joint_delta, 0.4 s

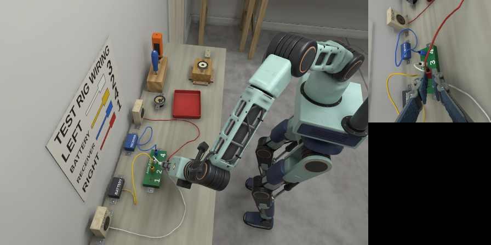R joints -52 58 13 76 -61 66 -4, 490 422 96, 57 -35 -74, -82 -27 -50, 12. Torso joints 428. Camera 310 846 902, 18 -60 -78, -95 -31 2

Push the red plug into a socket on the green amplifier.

R472559493431446547280488
